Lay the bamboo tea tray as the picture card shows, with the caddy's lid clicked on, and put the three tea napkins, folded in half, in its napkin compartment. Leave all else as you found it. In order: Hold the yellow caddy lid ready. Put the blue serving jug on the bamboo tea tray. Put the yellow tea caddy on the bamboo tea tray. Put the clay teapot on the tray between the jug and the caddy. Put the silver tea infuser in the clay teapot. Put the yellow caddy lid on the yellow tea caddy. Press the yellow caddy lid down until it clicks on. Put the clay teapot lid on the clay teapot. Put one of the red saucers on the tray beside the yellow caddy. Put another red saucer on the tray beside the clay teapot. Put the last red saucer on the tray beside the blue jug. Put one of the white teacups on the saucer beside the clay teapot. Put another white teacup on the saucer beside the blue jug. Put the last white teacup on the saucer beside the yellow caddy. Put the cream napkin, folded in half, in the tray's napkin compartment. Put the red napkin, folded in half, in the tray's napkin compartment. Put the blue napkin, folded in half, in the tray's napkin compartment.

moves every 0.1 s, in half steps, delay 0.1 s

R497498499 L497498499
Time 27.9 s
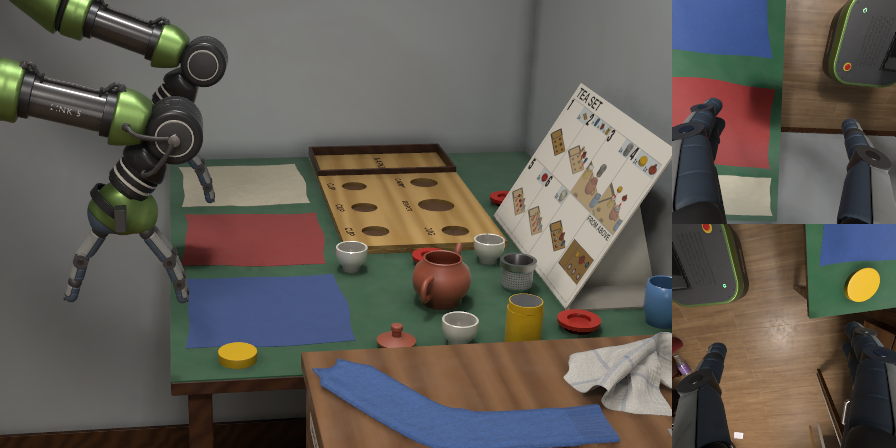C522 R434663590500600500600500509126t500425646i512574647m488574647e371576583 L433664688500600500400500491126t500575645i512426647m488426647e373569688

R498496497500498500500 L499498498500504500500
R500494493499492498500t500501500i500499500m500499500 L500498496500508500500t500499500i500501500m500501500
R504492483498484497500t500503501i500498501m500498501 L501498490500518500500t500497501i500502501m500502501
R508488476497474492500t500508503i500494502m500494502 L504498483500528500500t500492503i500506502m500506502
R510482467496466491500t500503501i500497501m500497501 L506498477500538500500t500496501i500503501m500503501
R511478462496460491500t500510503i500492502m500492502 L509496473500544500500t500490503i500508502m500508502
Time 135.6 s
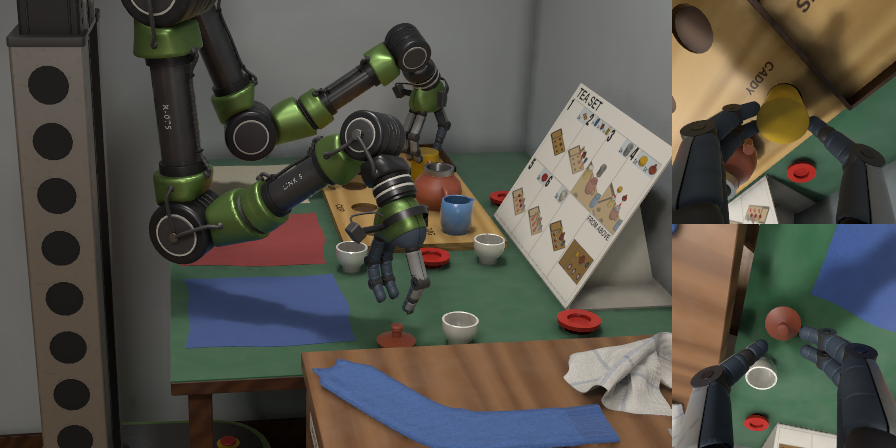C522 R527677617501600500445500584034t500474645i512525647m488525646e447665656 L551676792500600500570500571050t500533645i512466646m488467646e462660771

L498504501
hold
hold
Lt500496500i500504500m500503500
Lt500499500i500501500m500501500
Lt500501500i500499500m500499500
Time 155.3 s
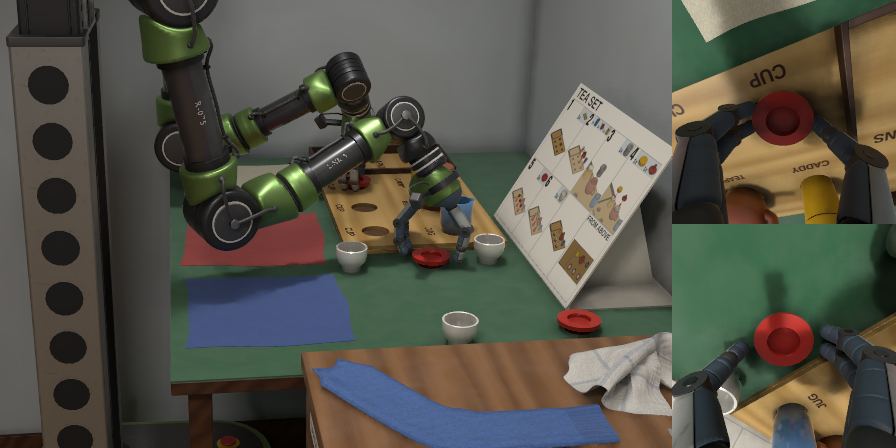C522 R547691695500600500409500542078t500452645i512547647m488547647e458663666 L515689785500600499529501596059t500538645i512462646m488463646e430665767

R499502498
R499500498
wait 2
Rt500505500i500496500m500496500 Lt500494499i500504500m500504500
Rt500506500i500495500m500495500 Lt500498500i500501500m500501500
Ri500495500m500495500 Lt500501500i500499500m500499500
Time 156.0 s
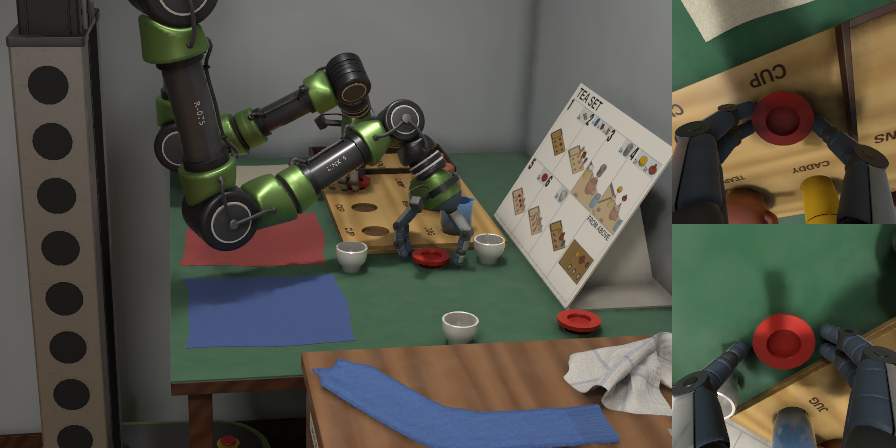C522 R547692695500600500409500542077t500453645i512546647m488546647e458663665 L515689785500600500529500596059t500538645i512462646m488463646e430665767

Rt500505500i500495500m500495500 Lt500502500i500498500m500498500
Rt500505500i500495500m500495500 Lt500504500i500497500m500497500
Rt500505500i500495500m500495500 Lt500505500i500496500m500496500
Rt500505500i500495500m500495500 Lt500509500i500491500m500491500
Rt500500501i500499500m500495500 Lt500509500i500490500m500491500
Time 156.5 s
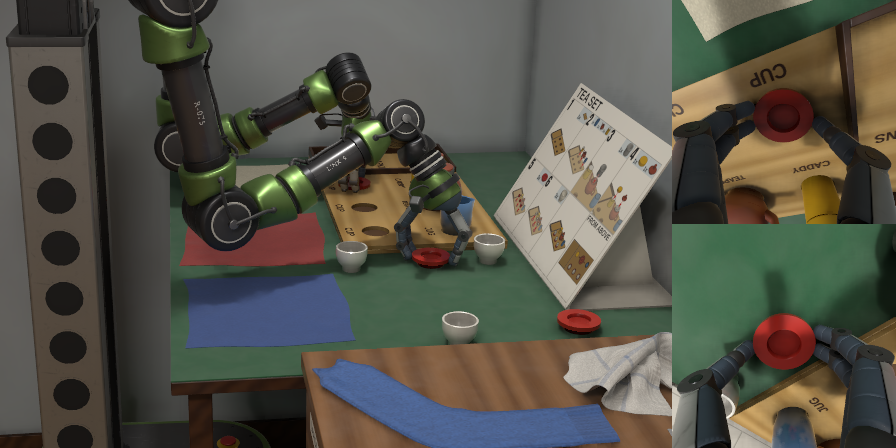C522 R547692695500600500409500542061t500460645i512540647m488539647e458663665 L515689785500600499529501596065t500541645i512460646m488460646e430665767

Rm500499500 Lt500508500i500491500m500492500
Rt500504500i500497500m500498500 Lt500502500m500494500
Rt500509498i500495499m500496499 Lt500499500
Li500501500m500501500
Ri500494499m500495499 Lt500494500i500505500m500506500
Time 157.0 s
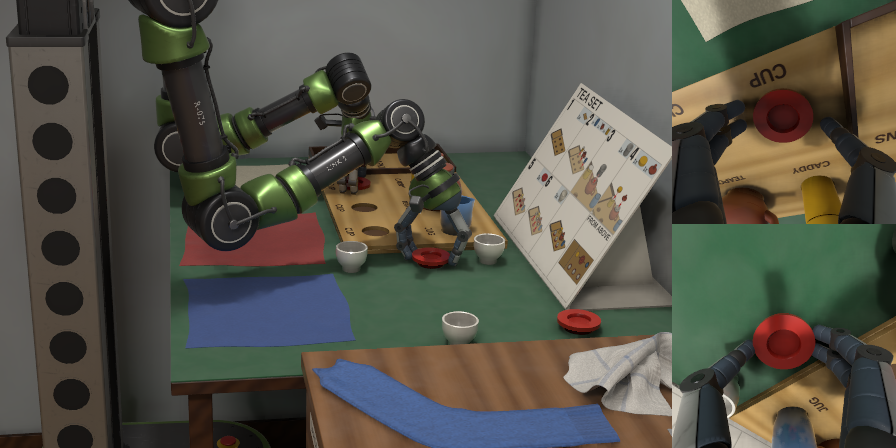C522 R547692695500600500409500542059t500461646i512539647m488537647e458663665 L515689785500600499529501596083t500550645i512449646m488450646e430665767

Rm500494499 L497500499t500493500i500507500m500508500
Ri500493500 Lt500493500i500507500m500507500
Li500506500
Lt500499500i500502500m500501500
Lt500501500m500499500
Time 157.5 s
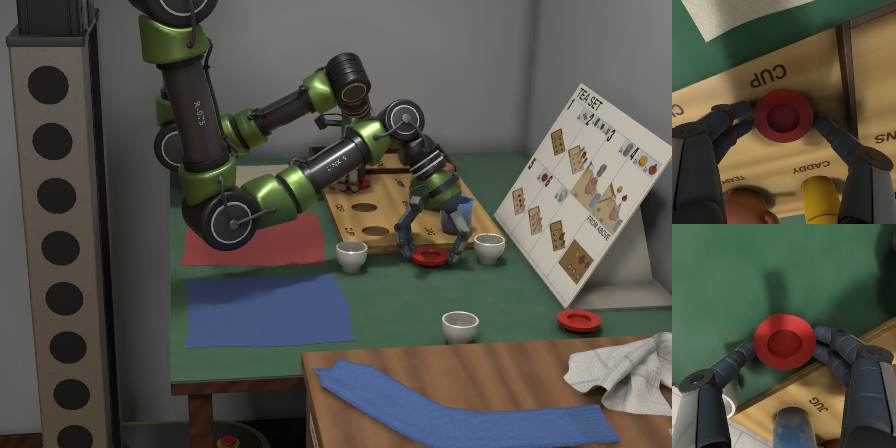C522 R547692695500600500409500542058t500462645i512539647m488537646e458663665 L515689785500600499529501596069t500543645i512456646m488457646e430665767

Lt500502500i500499500
Li500498500m500498500
Lt500503500
R499496498 L498498501m500498500
R497490499 L498492501
R497480499 L500480500i500498500
R498470501 L499466498t500502500m500498500
R498462501 L496456505m500499500
R494460506 L489452516502498499500
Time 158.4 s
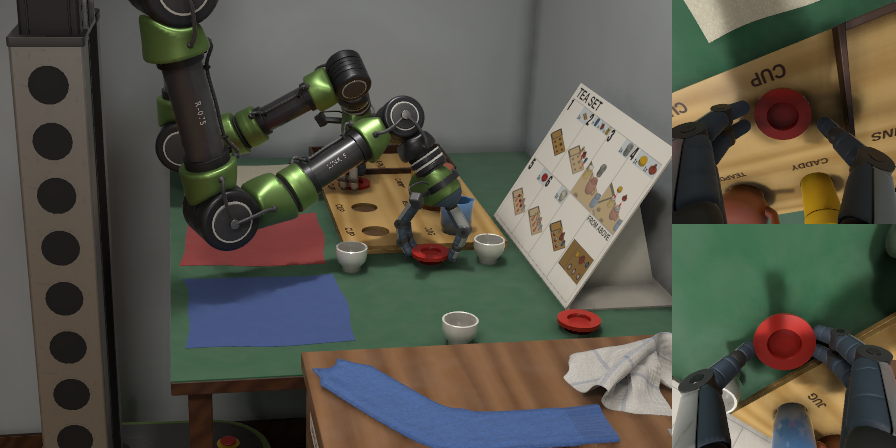C522 R547690695500600500409500542058t500462645i512539647m488537646e458663666 L515687785500600499529501596074t500546645i512455646m488455646e431665767

R488458518500496500500 L476450537500494500500t500499500i500501500m500501500
R475460535500494500500 L462452563500490500500
R462462555500490500500 L449454583500486500500t500497500i500502500m500502500
R450464573500488500500 L439460597500484500500t500494500i500505500m500505500
R446470585500484500500 L436466601502484499500t500498500i500501500m500501500
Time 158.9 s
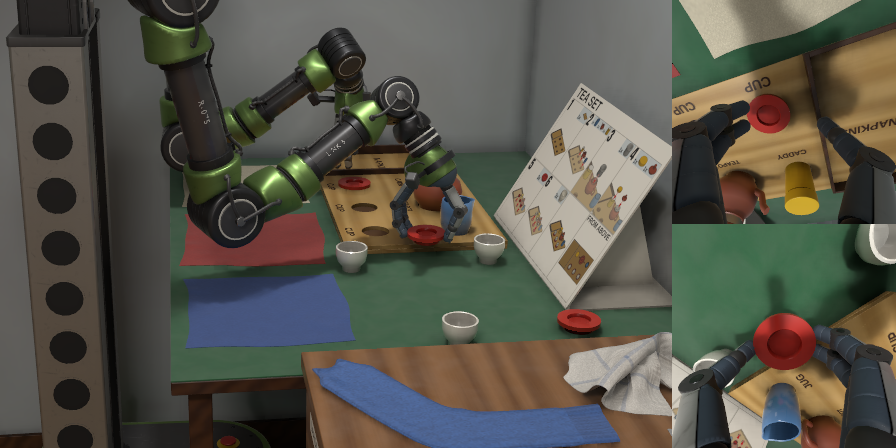C522 R544682700500600500408500540058t500462645i512539647m488537646e460663668 L510677793500600499525501597074t500546645i512455646m488455646e432665767

R443476589500484500500 L434472597502484499500t500495500i500504500m500504500
R447484591500482500500 L437478593503484501500t500497500i500504500m500504500
R452490588500482500500 L438484588501484502500t500497500i500503500m500503500
R457496588501482502500 L445488576501486502500i500503500m500503500
R459502591501482502500 L455492560501488502500t500497500
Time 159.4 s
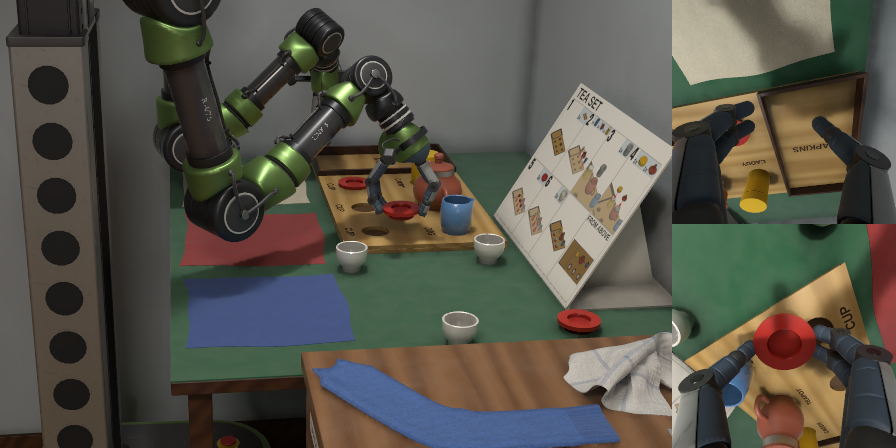C522 R533678717501600499404501529058t500462645i512539647m488537646e459662672 L498672812501600499514501599063t500540645i512460646m488460646e430665767

R459504595501480502500 L470494538t500499500i500500501m500500501
R460506600502478499500 L483496518i500501500m500501500
R461508599502478499500
R464510595502480499500 Li500501500
R467512586501482502500
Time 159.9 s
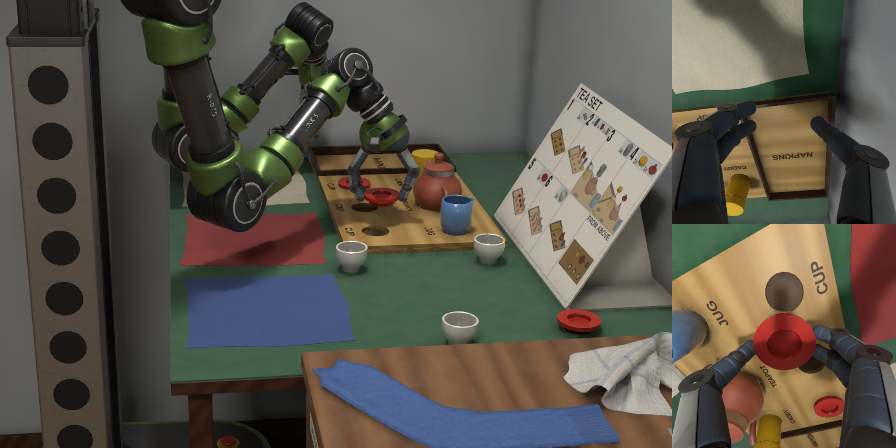C522 R526679736501600500401501515058t500462645i512539647m488537646e459661679 L492671821500600499509501600060t500539645i512462646m488462647e431665767

R472512575501484502500
R477514560
R483516544502492499500
R488520529
R491524523502498499500
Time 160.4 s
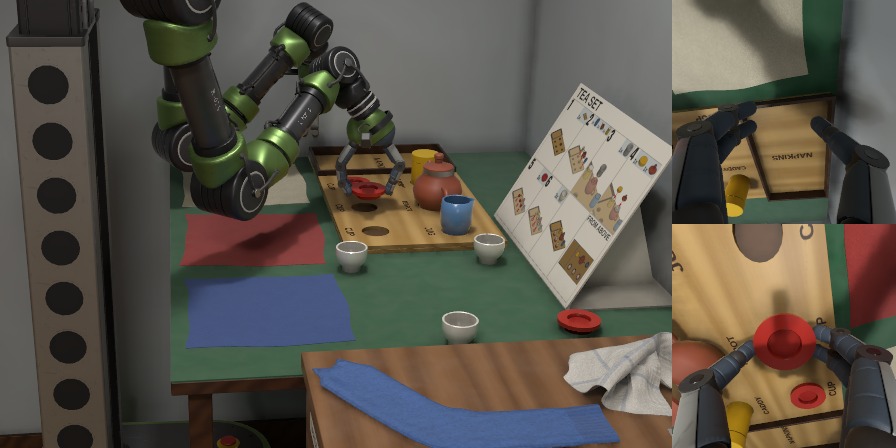C522 R520682751500600499400500506058t500462645i512539647m488537646e460659685 L492671821500600500508500600060t500539645i512462647m488462646e431665767

R494524513
R495520508
R498514504
hold
hold
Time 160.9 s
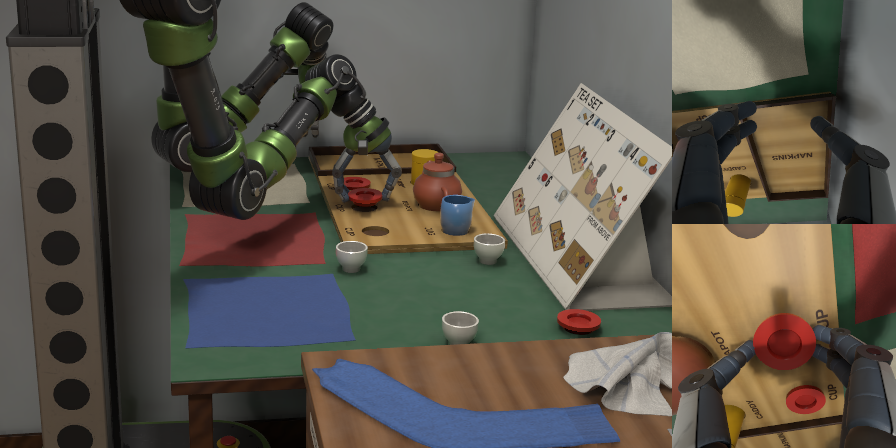C522 R519686754500600500400500505058t500462645i512539647m488537646e459659686 L492671821500600500509500600060t500539645i512462647m488462646e431665767

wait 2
R498498497
R497500495
R496502493
R496504493
R497506495
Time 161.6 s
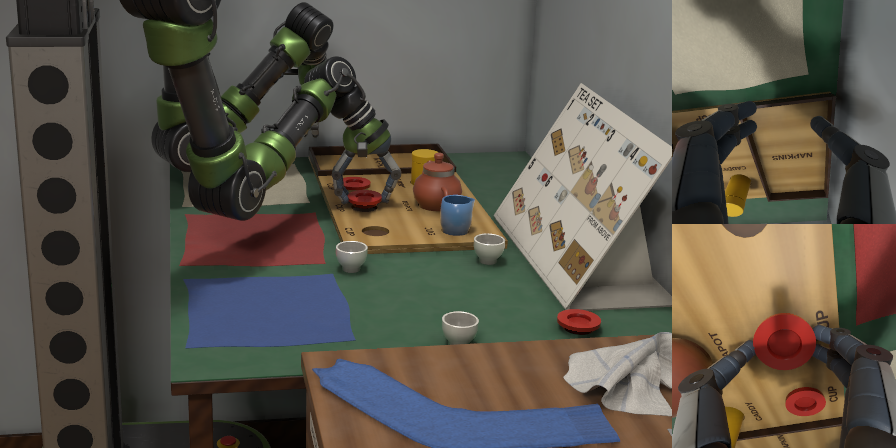C522 R519687754500600500400500505058t500462645i512539647m488537646e459659685 L492671821500600500509500600060t500539645i512462647m488462646e431665767

R498506497
R498508497
R499508498
R499506498
R499504498
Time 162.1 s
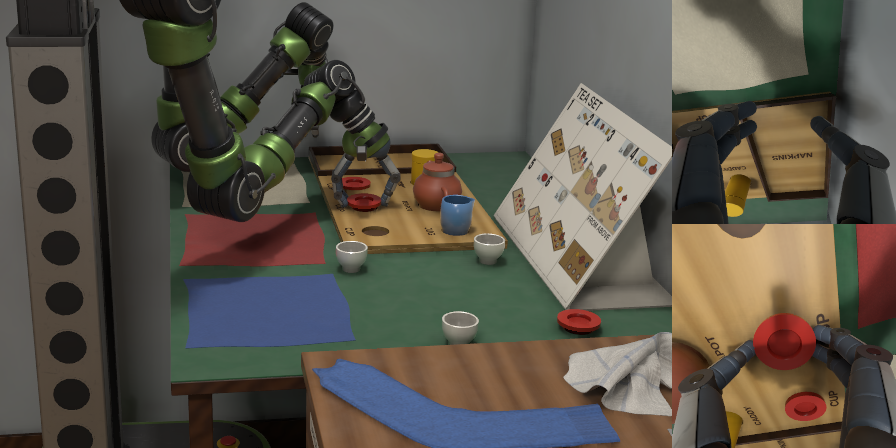C522 R519688754500600500400500505058t500462645i512539647m488537646e459660685 L492671821500600500509500600060t500539645i512462647m488462646e431665767

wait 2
Rt500503500i500497500m500498500
Rt500501500i500500501m500500501
Rt500499500i500502500m500502500
Rt500497500i500503500m500503500
Rt500496500i500505500m500504500
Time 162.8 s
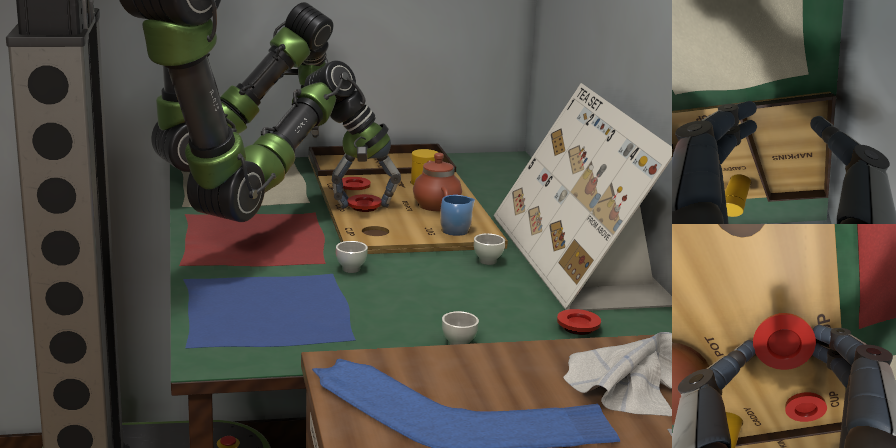C522 R519689754500600500400500505060t500461645i512539647m488538647e459660685 L492671821500600500509500600060t500539645i512462647m488462646e431665767

Rt500492500i500509500m500509500
Ri500510500m500509500
Ri500509500m500509500
Ri500507499m500506499
hold
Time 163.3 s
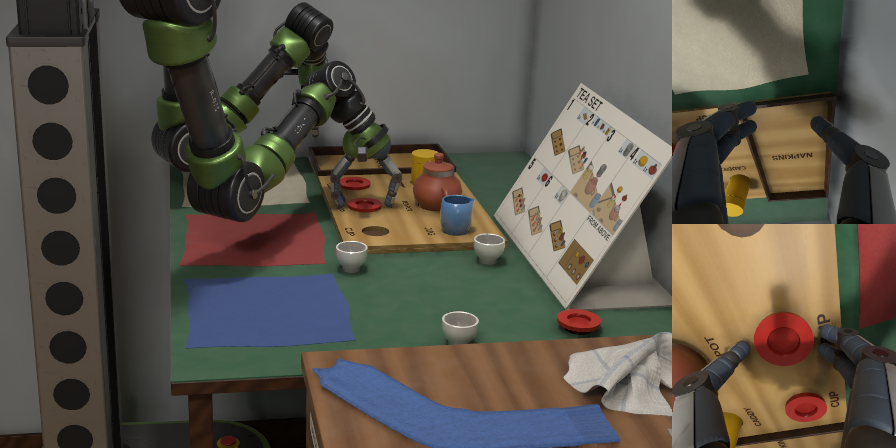C522 R519689754500600500400500505077t500453645i512548647m488546647e459660685 L492671821500600500509500600060t500539645i512462647m488462646e431665767

Rm500503500
Ri500501500m500501500
Ri500497501
Ri500495501m500499501
hold
Ri500494500m500498500
Ri500495500m500497500
R499494498i500496500
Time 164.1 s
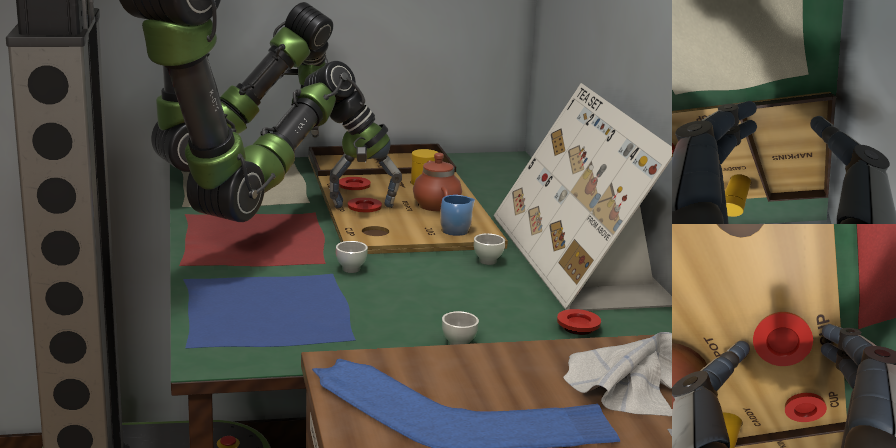C522 R519689754500600500400500505079t500452645i512548647m488549647e459660685 L492671821500600500509500600060t500539645i512462647m488462646e431665767

R499484498
R499470498i500499500
R500458496i500501500
R503454486500502500500
R509454470500506500500t500499500i500502500m500501500
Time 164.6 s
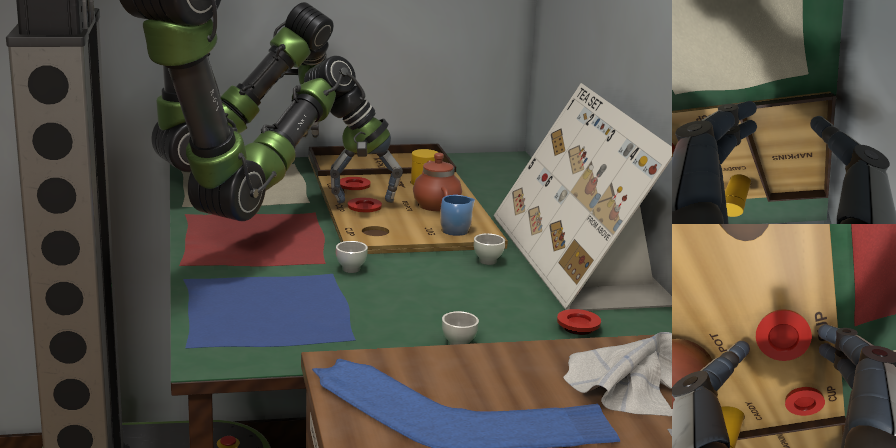C522 R519685754500600500400500505076t500452645i512545647m488547647e459659685 L492671821500600500509500600060t500539645i512462647m488462646e431665767

R520456442500510500500
R531458416500516500500
R538462392500520500500
R545466378500522500500i500501500
R548472371500522500500
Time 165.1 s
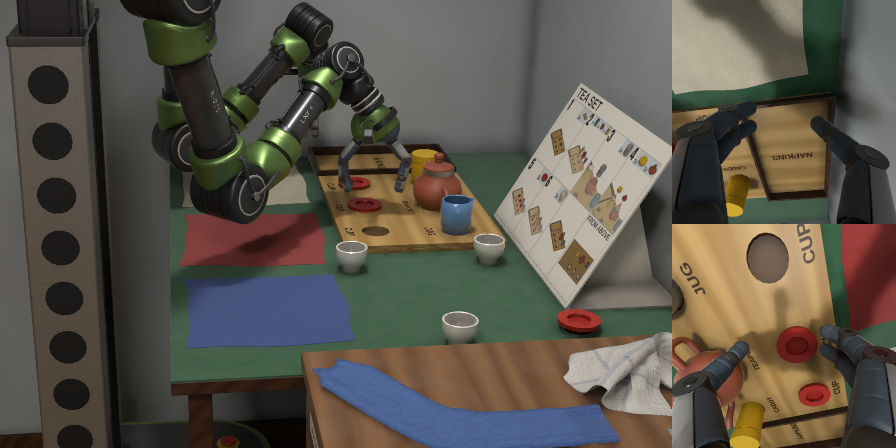C522 R523677742500600500401500512078t500452645i512547647m488547647e460660682 L492671821500600499509501600060t500539645i512462647m488462646e431665767

R548478369500522500500
R551484372498522501500
R551490376497522499500
R554494381497522499500
R554498384499522498500
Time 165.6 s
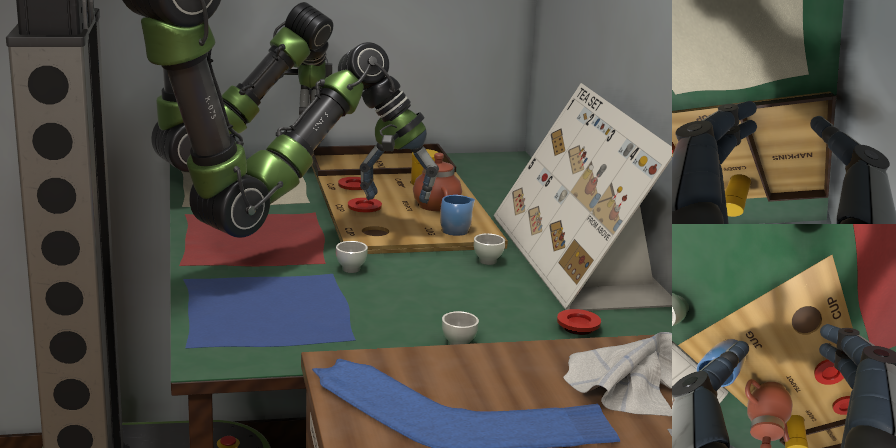C522 R534673717500600501404499527078t500452645i512547647m488547647e461662674 L492671821500600500509500600060t500539645i512462647m488462646e431665767

R555498386499520498500
R556500388499520498500
R559500388499520498500
R561500389499520498500
R563500388499520498500
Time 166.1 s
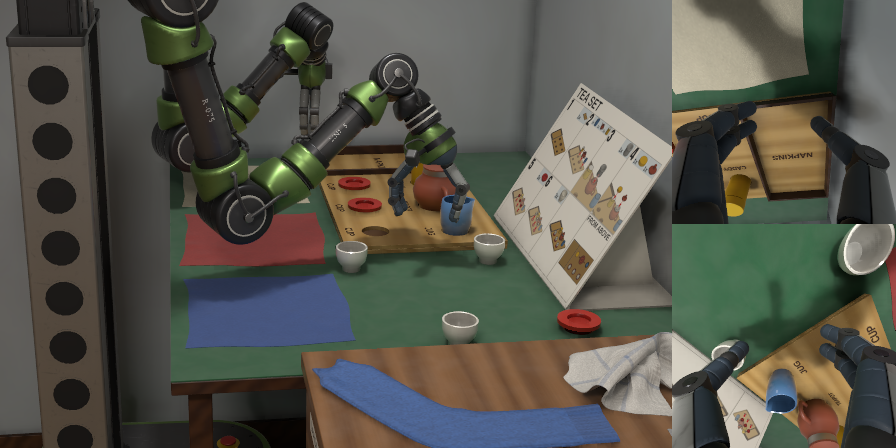C522 R545673695500600500409500541079t500452645i512547647m488547647e464662668 L492671821500600500509500600060t500539645i512462647m488462646e431665767

R564500389500520500500
R567500390500520500500
R569500393499520498500
R570502395499520498500
R571502399499520498500
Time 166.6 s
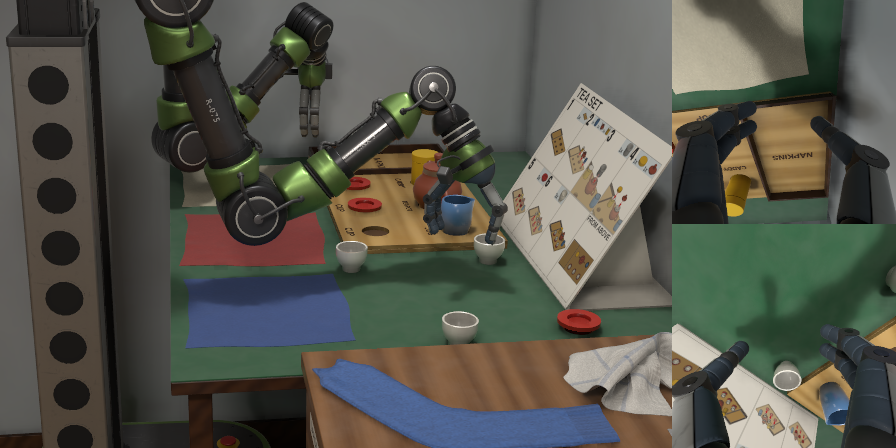C522 R559673673500600501415499553079t500452645i512547647m488547647e471660664 L492671821500600500509500600060t500539645i512462647m488462646e431665767

R572502401499520498500
R574502405497520499500
R576502408497520499500
R579504413499518498500
R583512418499518498500
